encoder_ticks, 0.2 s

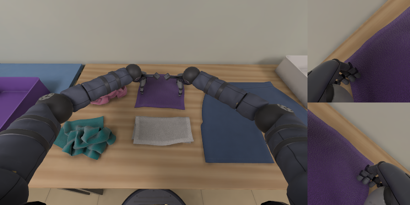R joints 60 27 -72 74 34 -60 54, 682 -150 819, 2 0 -100, 100 -3 2, 72, tips 15 3 124, 21 90 126, 4 91 125, -13 91 122, -27 93 108. L joints 66 16 -79 64 38 -56 50, 697 61 821, 3 0 -100, -99 12 -2, 71, tips 15 -4 125, 21 -90 126, 4 -90 125, -13 -91 122, -28 -92 108. Torso joints 688. Base. Head 0 52. Camera 126 0 1393, 62 0 -78, 0 -100 0
2733,2357,1230,2886,2430,1361,2661,72,15,3,124,21,90,126,4,91,125,-13,91,122,-27,93,108,2794,2232,1151,2772,2482,1416,2622,71,15,-4,125,21,-90,126,4,-90,125,-13,-91,122,-28,-92,108,688,0,0,2048,2047,2636

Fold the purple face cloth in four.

2732,2357,1230,2884,2429,1362,2661,72,15,3,124,21,90,126,4,91,125,-13,91,122,-28,92,108,2793,2232,1151,2770,2483,1418,2621,71,15,-4,125,21,-90,126,4,-90,125,-13,-91,122,-28,-92,108,688,0,0,2048,2046,2635
